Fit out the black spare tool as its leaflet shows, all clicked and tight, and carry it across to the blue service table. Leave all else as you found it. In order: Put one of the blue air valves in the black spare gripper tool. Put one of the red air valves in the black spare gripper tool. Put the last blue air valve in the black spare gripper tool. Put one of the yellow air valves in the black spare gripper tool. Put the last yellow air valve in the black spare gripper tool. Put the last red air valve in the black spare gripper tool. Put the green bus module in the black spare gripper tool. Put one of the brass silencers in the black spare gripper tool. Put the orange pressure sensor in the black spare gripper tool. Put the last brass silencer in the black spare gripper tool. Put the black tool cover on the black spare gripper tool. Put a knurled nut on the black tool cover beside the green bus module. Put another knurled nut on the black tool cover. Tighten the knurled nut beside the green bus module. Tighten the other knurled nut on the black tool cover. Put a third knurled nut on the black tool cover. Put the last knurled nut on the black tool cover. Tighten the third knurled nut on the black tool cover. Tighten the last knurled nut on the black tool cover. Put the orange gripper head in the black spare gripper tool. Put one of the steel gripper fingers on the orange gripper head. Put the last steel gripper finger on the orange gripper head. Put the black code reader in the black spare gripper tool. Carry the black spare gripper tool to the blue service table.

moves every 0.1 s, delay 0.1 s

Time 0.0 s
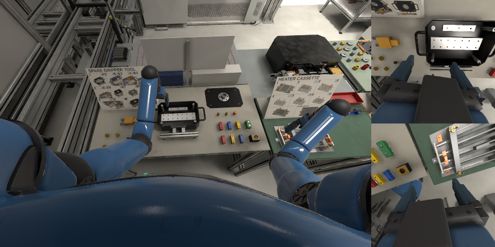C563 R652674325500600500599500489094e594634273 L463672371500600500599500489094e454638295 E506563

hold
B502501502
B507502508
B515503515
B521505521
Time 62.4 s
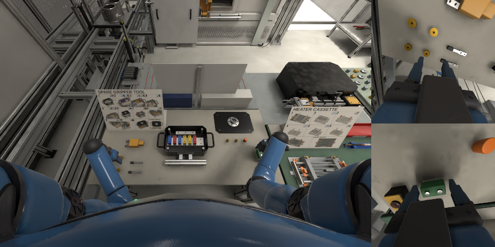C559 R622720327500600500500500600072e573647266 L402700309500600500599500517048e448651244 E500558

hold
hold
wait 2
R498489500
R496477501
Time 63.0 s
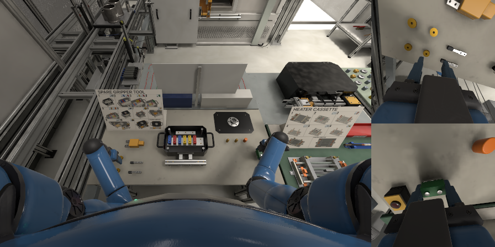C559 R622720327500600500500500600055e573647266 L402700309500600500599500517048e448651244 E500558

R489468503
R480464505
R468465507
R457469509
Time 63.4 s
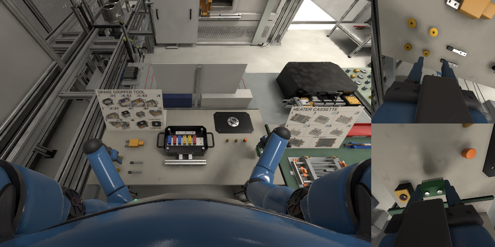C559 R615706329500600500500500600055e568648263 L402700309500600500599500517048e448651244 E500558

R450478511
R446485513
R444491513
R443494513
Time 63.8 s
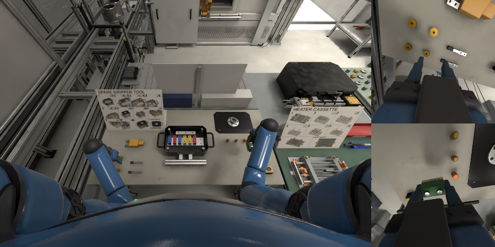C559 R597697333500600500500500600055e563649261 L402700309500600500599500517048e448651244 E500558

R443497513
R443499512
R443500512
R443500513
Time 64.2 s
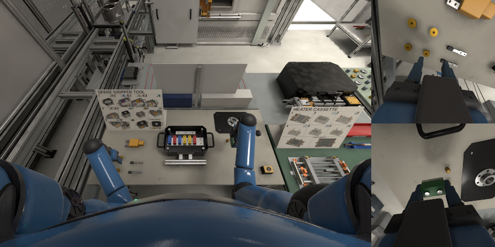C559 R572695339500600500500500600055e558649261 L402700309500600500599500517048e448651244 E500558

R443500513
R443500513
R445502513
R450505512
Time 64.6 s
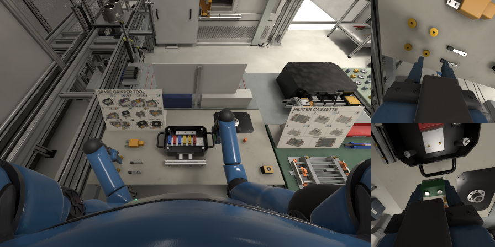C559 R547695345500600500500500600055e553648266 L402700309500600500599500517048e448651244 E500558

R461514509
R472521506
R484522503
R493519502
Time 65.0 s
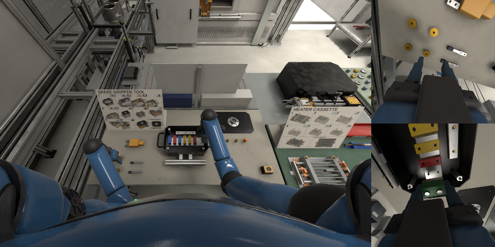C559 R530701349500600500500500600055e549647271 L402700309500600500599500517048e448651244 E500558

R498511500
R500503500
hold
hold
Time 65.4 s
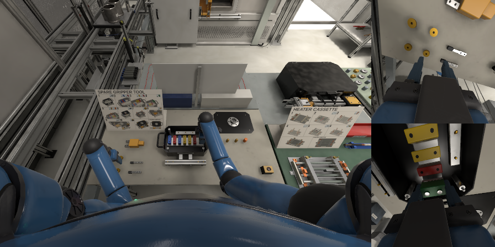C559 R528707349500600500500500600055e548646272 L402700309500600500599500517048e448651244 E500558

R500504499
R500508499
R500508499
R500507500
